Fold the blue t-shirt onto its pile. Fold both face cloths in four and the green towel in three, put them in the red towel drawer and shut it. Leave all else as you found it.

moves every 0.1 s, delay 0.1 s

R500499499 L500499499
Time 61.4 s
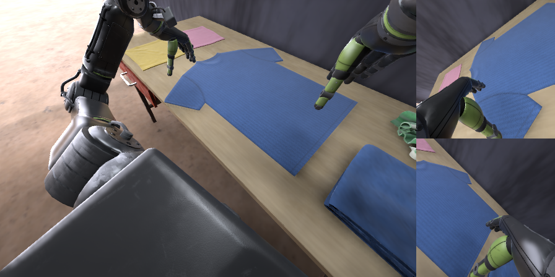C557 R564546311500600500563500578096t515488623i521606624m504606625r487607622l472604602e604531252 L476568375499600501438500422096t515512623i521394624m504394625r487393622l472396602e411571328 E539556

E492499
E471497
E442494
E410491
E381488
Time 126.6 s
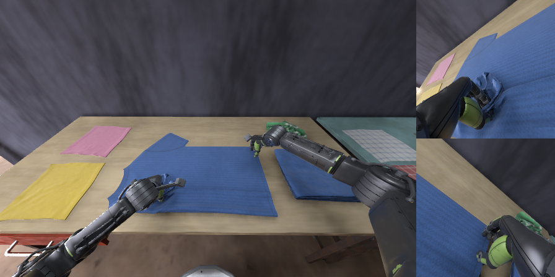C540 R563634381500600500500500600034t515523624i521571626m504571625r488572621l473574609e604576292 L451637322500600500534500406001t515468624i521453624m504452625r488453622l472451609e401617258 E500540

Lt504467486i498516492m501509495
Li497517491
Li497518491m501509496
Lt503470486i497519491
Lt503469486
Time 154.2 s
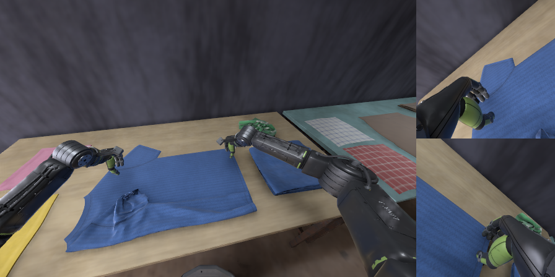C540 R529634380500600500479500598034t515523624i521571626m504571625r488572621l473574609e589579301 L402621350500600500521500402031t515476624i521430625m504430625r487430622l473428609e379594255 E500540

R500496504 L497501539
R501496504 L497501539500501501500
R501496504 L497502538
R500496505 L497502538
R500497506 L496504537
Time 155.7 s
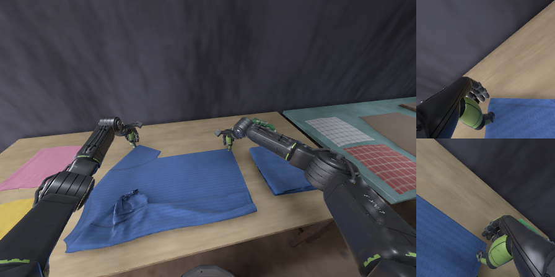C540 R528631389500600500479500598034t515523624i521571626m504571625r488572621l473574609e580577305 L396630396500600500521500402031t515476624i521430625m504430625r487430622l473428609e409586296 E500540

L501499498
hold
hold
R502500499
L502498498
hold
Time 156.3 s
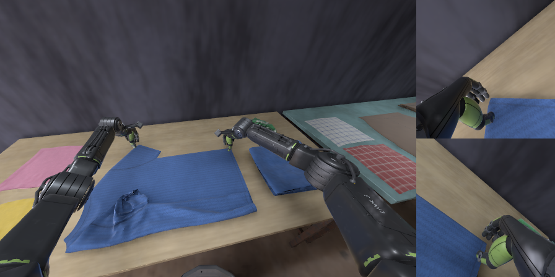C540 R528632389500600500479500598034t515523624i521571626m504571625r488572621l473574609e581577305 L396630395500600500521500402031t515476624i521430625m504430625r487430622l473428609e409586296 E500540

hold
hold
R502501499 L501500499500501500500
R503503499 L500503500
R503506499 L501505500
R503508499501500499500 L501507500
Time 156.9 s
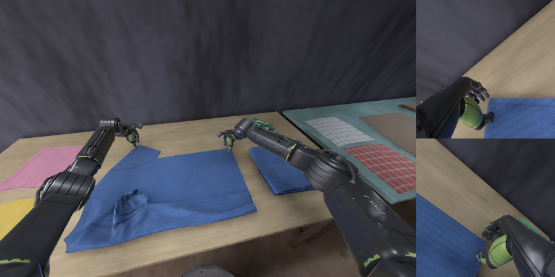C540 R529633389500600500479500598034t515523624i521571626m504571625r488572621l473574609e581578305 L396632396500600500520500402031t515476624i521430625m504430625r487430622l473428609e409586296 E500540

R503508498 L501509501
R502508498 L501507501
R502506499 L501505500
R502504499 L501504500
hold
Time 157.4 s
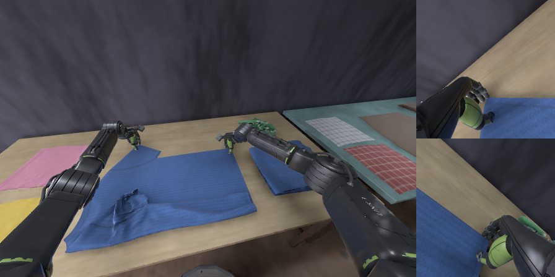C540 R530638389501600500479500598034t515523624i521571626m504571625r488572621l473574609e580580304 L396637397500600500520500402031t515476624i521430625m504430625r487430622l473428609e412586298 E500540

hold
hold
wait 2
R501501499 L500500498
R501502499 L500501498
R500503498 L501501498
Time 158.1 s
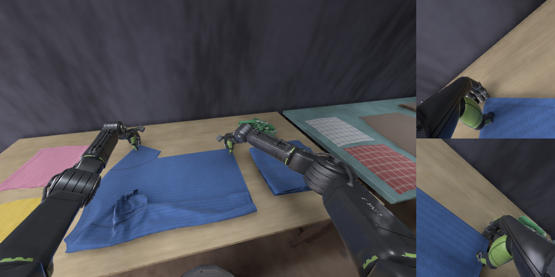C540 R530638389501600500479500598034t515523624i521571626m504571625r488572621l473574609e580580304 L395637397500600500520500402031t515476624i521430625m504430625r487430622l473428609e412585298 E500540

R500502498 L502502498
R500502499
R501503500 L501502498
R501504499 Lt501500500i500501501
hold
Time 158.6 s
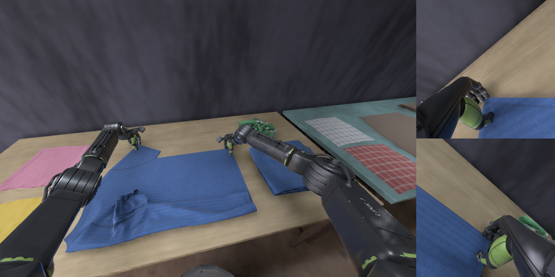C540 R530640389500600501479500598034t515522624i521571626m504571625r488572621l473574609e580581304 L396637398500600500520500402031t514476624i521430626m504430625r487430622l473428609e413585299 E500540

Lt501500500
R500504499
L501503498
Rt500501500
Ri500500499m499501500 Lt502500500i501500499
R501504499t500506500i500494500m500495500r500496500l500496500 Lt501495500i500507499m500505500r500505500l500505500
Rt500505500i500495500m500495500 Li500506500
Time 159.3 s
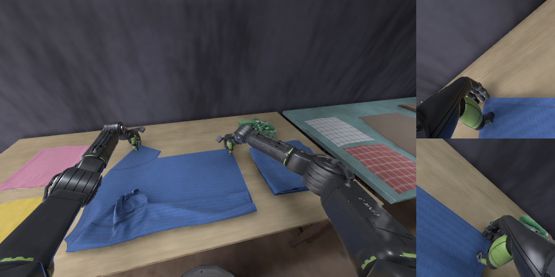C540 R530640390500600500479500598030t515523624i521568625m504568625r488570621l473572610e579581305 L395637398500600500520500402027t515475624i521434625m504432625r487432622l472430609e413585299 E500540

Rm500495500r500496500l500496500 Lm500505500r500506500l500505500
R501503499t501505500i500494500m500495500r500496500l500495500 Lt500495500i500505500m500505500r500506500l500505500
Rm500495500r500496500l500495500 Li500506500m500505500r500506500l500505500
Rt500506500i500494500m500495500r500496500l500495500 Lt500495500i500506500m500505500r500506500l500505500
Rt500506500i500494500m500495500r500496500l500494500 Lt501495500i500506500m500505500r500506500l500504500
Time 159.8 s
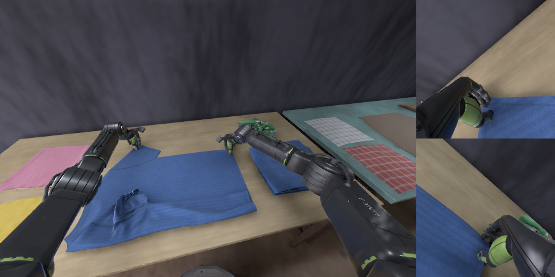C540 R530640390500600500479500598019t515527625i521560626m504561625r488563621l473564610e579581305 L396637398500600500520500402015t514471625i521442626m504440626r487441622l472438609e413585300 E500540

Rt500507500i500494500m500495500r500496500l500494500 Lt501494500i500506500m500505500r500506500l500505500
R501503499t500507500i500494500m500495500r500496500l500494500 Lt501494500i500506500m500506500r500506500l500505500
Rt500508500i500493500m500495500r500496500l500494500 Lt501493500i500506500m500506500r500506500l500505500
Rt500508499i500493499m500495500r500496500l500494500 Lt500493500i500506499m500506500r500506500l500505500
Rt501509499i500493498m500495500r500496500l500494500 Lt500492499i500505498m500506499r500505499l500505500
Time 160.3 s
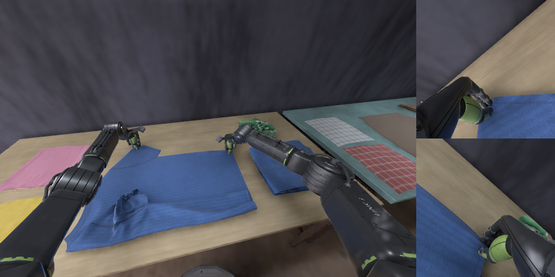C540 R530639390500600500479500598004t514533625i521552626m504554626r488558621l472555610e579581305 L396637398500600500520500402001t515465625i521450626m504448626r487450622l472445609e413585300 E500540

R501503499t501509499m500494500r500496500l500494499 Li500503499m500504499l501506500
Rt501504499i500496499m500494499r500495500 Lt502482494i499509497m500504498
Rt501514496i499494498m500496498r500492500 Lt504470487i498516493m501506496
Rt503527489i498486494m501493495 L500503498t505464482i497520490m501508495l500501500
Rt505539482i497481491m501490494
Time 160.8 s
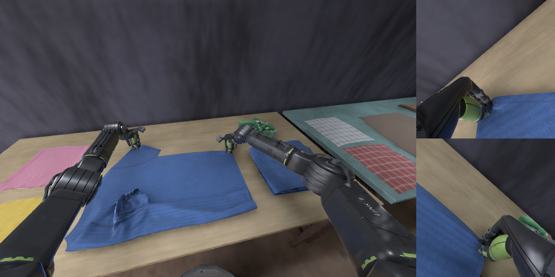C540 R530639389500600500479500598000t515535625i521550625m504551626r488549622l472550609e579581305 L396637398500600500520500402000t514462625i521451625m505451625r487453621l473451609e413585299 E500540

Rt505539481i498480490r500498500 Lm500509495
hold
hold
Li498514493
L500503498
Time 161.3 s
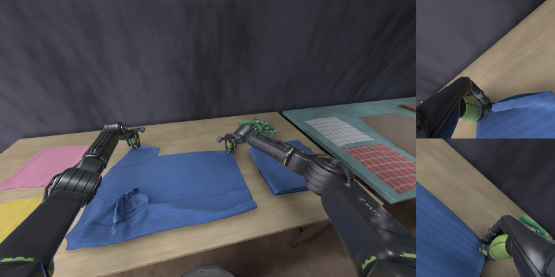C540 R530639389500600500479500598000t515537625i521550626m503550626r488547622l472550609e579581305 L396637398500600500520500402000t512457623i521456623m502449625r487453621l472451609e413585299 E500540

hold
R501503499
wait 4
R501504499
hold
R501503499
hold
hold
R501502498 L500501498
R501500498 L500498498
R501497498 L500494498
R501493497 L500490497
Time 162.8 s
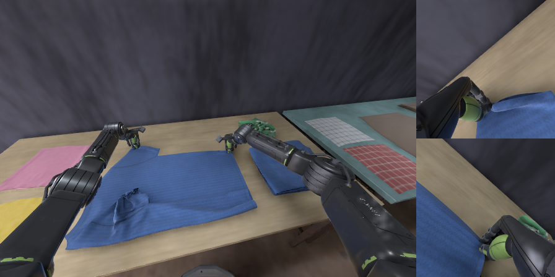C540 R530639389500600500479500598000t515537625i521550626m503550626r488547622l472550609e580581304 L396637397500600500520500402000t512456623i520457623m502449626r487453621l472451609e412586298 E500540

R502489497 L500486496
R502488497 L501484496
R501489497 L502485497499500500500
R501491497499500500500 L501488497
R501492498 L501490498
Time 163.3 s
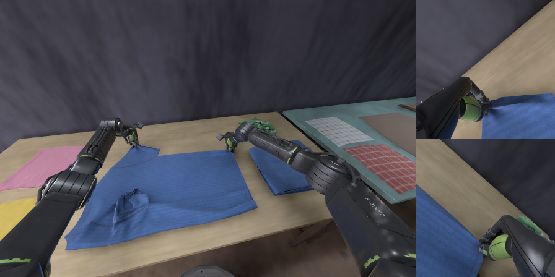C540 R530634388501600500479500598000t515537625i521550626m503550625r488547622l472550609e582579304 L396630396500600499520499402000t511456622i520457623m502448626r487453621l472451609e410585297 E500540

R501494499 L501493498
L501495498
hold
hold
hold
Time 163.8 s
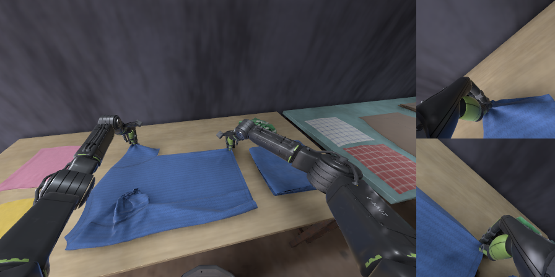C540 R530633388501600500479501598000t515537625i521550626m503550625r488547622l472550609e582578304 L396629396500600499520499402000t511456622i520457623m502448626r487453621l472451609e409585297 E500540

L502498499
R500498498 L502495497
R501496497 L502491495
R502495496 L502486493
R501494496500500501500 L502483491501499500500
R501493495 L502479489
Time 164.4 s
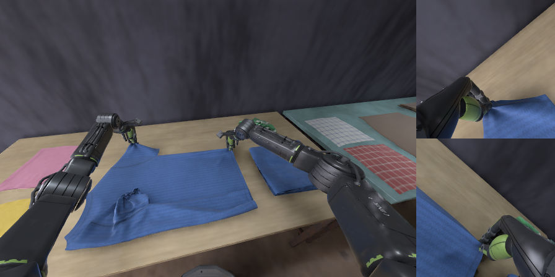C540 R530631386500600499479500598000t515537625i521550626m503550625r488547622l472550609e583578303 L397623393500600500521500402000t511456622i520457623m502448626r487453621l472451609e406586294 E500540

R502492494 L503477487
R502492494 L504477485
R502493494 L504478484
R502493494 L504479483
R502493494 L504481481500500500500
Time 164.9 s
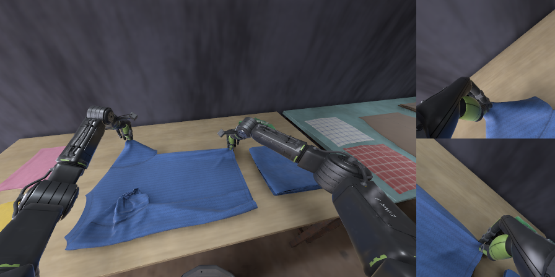C540 R531628384500600500479500598000t515537625i521550626m503550625r488547622l472550609e586577303 L398612386500600500521500402000t511455622i520457623m502448626r487453621l472451609e400587289 E500540

R502494493 L505482480
R502494493 L504482479
R502494493 L504482479
R502494494 L505484479
R502496493 L505487478
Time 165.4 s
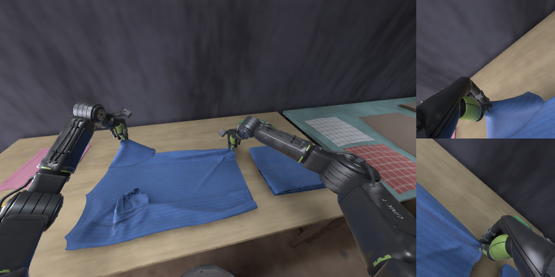C540 R531625381500600500479500598000t515537625i521550626m503550625r488547622l472550609e589576302 L401604375499600500521501402000t511455622i520457623m502448626r487453621l472451609e394589283 E500540

R502497493 L505490477e488500487
R503498492 L505493475
R503499492 L506494474
R502500492 L506494474
R502500492 L506495474
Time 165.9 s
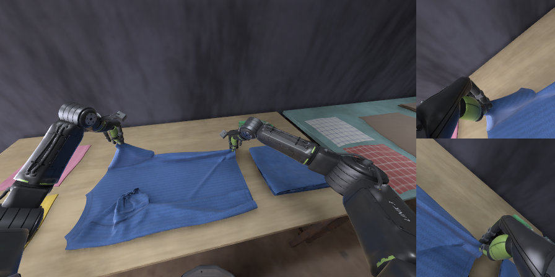C540 R532625377500600500479500598000t515537625i521550626m503550625r488547622l472550609e592576300 L404600361499600500521501402000t511455622i520457623m502448626r487453621l472451609e387589274 E500540

R503499492e506497497 L505496474
R503499492 L505495474500500499500
R502499492 L506496474
R502500492 L506497474
R503499492 L505498474499501500500
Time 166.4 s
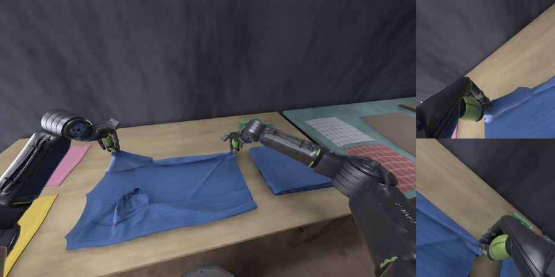C540 R533625374500600500479500598000t515537625i521550626m503550625r488547622l472550609e595576299 L406599348500600501521501402000t511455622i520457623m502448626r487453621l472451609e381590265 E500540

R502499492 L506499475498502500500
R502499492 L506500475498502499500
R502499493 L506501474498502499500
R503499493 L505502474498502500500
R503499492 L505502474498502500500
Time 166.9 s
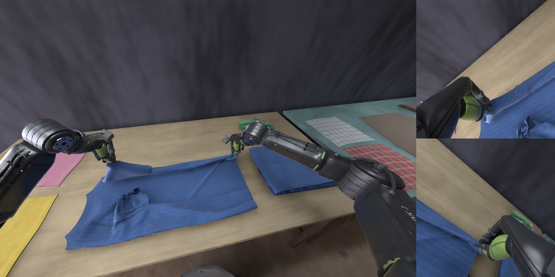C540 R534625370500600500479500598000t515537625i521550626m503550625r488547622l472550609e598576297 L410601333500600497517497401000t511455622i520457623m502448626r487453621l472451609e376588255 E500540

R502499492 L506502474498503499500
R502498492 L506502475498503499500
R502499492 L505503475497502499500
R502501493 L505505476497502500500
R502502493 L505509477497503499500
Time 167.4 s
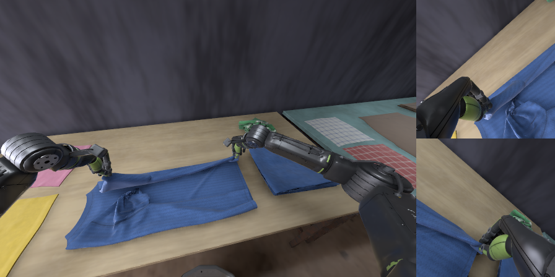C540 R534625366500600500479500598000t515537625i521550626m503550625r488547622l472550609e600577295 L412603321501600493512493401000t511455622i520456623m502448626r487453621l472451609e373586244 E500540

R502503493 L504512478497504499500
R502504494 L504514479496505499500
R502504494 L504515480496504499500
R502504494 L504516480496504499500
R502505494 L504517481496504499500
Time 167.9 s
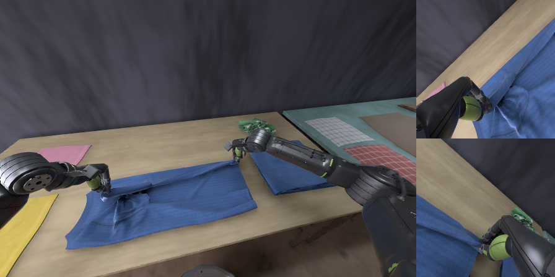C540 R535628363500600500479500598000t515537625i521550626m503550625r488547622l472550609e602578294 L415611309503599487504486401000t511455622i520456623m502448626r487453621l472451609e374591234 E500540

R502505494 L504517483497504499500
R502506494 L503519486497504499500
R502507495 L502522488497503499500
R502507496 L502523491498502500500t508473486
R501507496 L502521493499502500500
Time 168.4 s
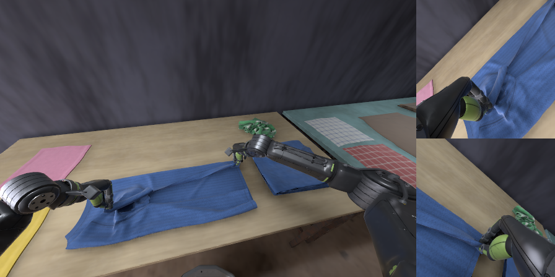C540 R536632361500600500479500598000t515537625i521550626m503550625r488547622l472550609e603580292 L416623303504598481497481402000t511454622i520456623m502448626r487453621l472451609e378597225 E500540

R501506496 L502517494499502499500
R501504497501500501500 L501513495i498515492
R501502498 L501509496500501500500
Lm503513494
L501500499
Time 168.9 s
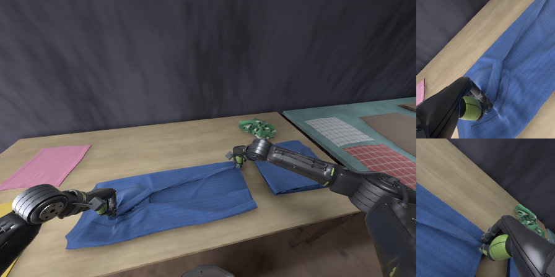C540 R536634360499600500479500598000t515537625i521550626m503550625r488547622l472550609e603581291 L416630301504598480494480402000t512453622i521456623m502448627r487453621l472451609e380600221 E500540

hold
Lm503513493
hold
Rt505535483i498481491m502491495r500501500l500500501 Lt507476487i498513493m504511493r500499501l500499500
Rt503520491i500494497m501501498r499508501l498508502 Lt505491495i500498500m503502496r499491502l498493501
Rt500495499i500513501m500514500r499518501l498518502 Lt504516502i502481502m501485500r499477502l498482501
Rt499480500i500523500m499526501r500525500l500525500 Lt503525503i501473502m500480499r500478500l500476500
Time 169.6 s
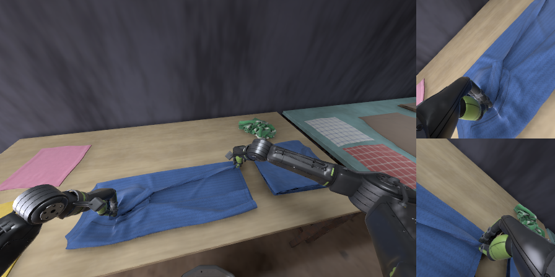C540 R536634360499600500479500598006t515537624i521557626m504559625r487559623l470562611e603581291 L416630301504598480494480402000t513457622i522447625m503439626r486437623l470439610e380600221 E500540

Rt500477501i499521500m500521500r501520500l501516499 Lt504531504i500474502m501481499
Rt500484500i499515499r501511499l502507499 Lt501519501i499485500m501489499r501492498l501490499
Rt500495499i500505499m500502499r500504499l502505499 Lt500508500r501495499l501495499
Rl501504499
Rt500501500r500501500 Lm500501500r500498500
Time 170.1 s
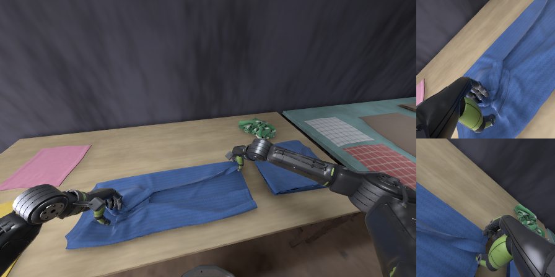C540 R536634360499600500479500598042t515518624i521575625m504576625r487575621l473577609e603581291 L416630301504598480494480402042t515482624i521426625m504424625r488425621l472423609e380600221 E500540

Lm500501500
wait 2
R501498495 L501497496
R502496492 L501494494
R503492489500500499500 L502490492
R504489488e507492497 L502487491499500500500
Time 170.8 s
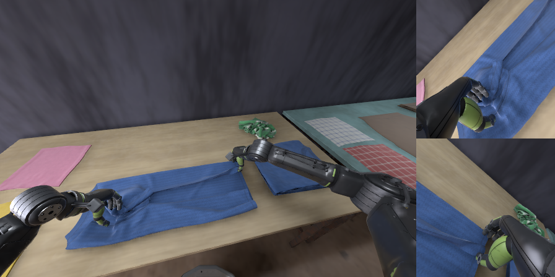C540 R536633357500600500479500598042t515519624i521575625m504575625r488576622l472578609e605581290 L417628299504598480494480402042t515482624i521425625m504425625r487424621l472423609e380599220 E500540

R504486488 L502483492
R503483488 L502480495
R502481490 L502477498
R502480494 L502475501
R502481496 L502477502
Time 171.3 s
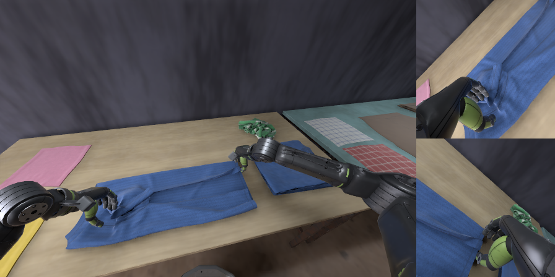C540 R538624352500600501479500598042t515519624i521575625m504575625r488576622l472578609e608576289 L418617297504598479494480402042t515482624i521425625m504425625r487424621l472423609e377596224 E500540

R501484496 L502481502
R501487497 L502486501
R501490498 L501489501
hold
hold
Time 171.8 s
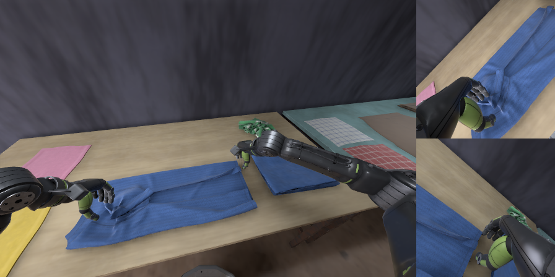C540 R538618351500600500479500598042t515519624i521575625m504575625r488576622l472578609e609574289 L418610298504598479495479402042t515482624i521425625m504425625r487424621l472423609e375591228 E500540

L501499499
hold
B500499500
B498492500
B495480500
B492466500
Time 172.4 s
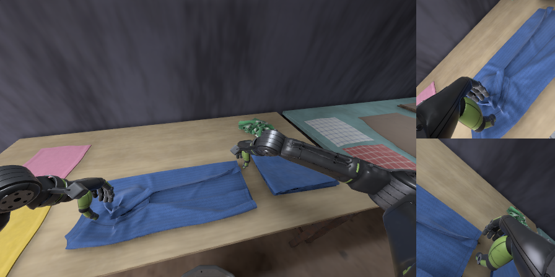C540 R539618351501600500479500598042t515519624i521575625m504575625r488576622l472578609e613574288 L419611298504598479494479402042t515482624i521425625m504425625r487424621l472423609e378591227 E500540

B489455500
R505499498 B487447501
B486443501
B487444500
B488450500
